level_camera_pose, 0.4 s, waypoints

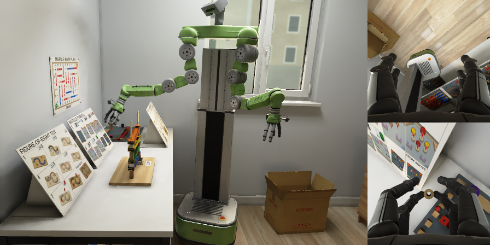R -498 433 1829, -39 85 -36, -68 -1 73, 36, tips 18 -26 146, 18 26 147, -18 16 149, -18 -17 149. L 554 429 1583, 0 100 0, -63 0 -78, 126, tips 18 74 147, 18 -74 147, -18 -74 147, -18 74 147. Base. Camera 1350, 1 22 98, 100 -4 0
R376608707461585464432499573036t500500500i500500500m500500500r500500500 L639607646500600500437500422126t500500500i500500500m500500500r500500500 B500500500

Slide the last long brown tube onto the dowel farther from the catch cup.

R388598682466585460425500566036m500488496r500512496 B499500500
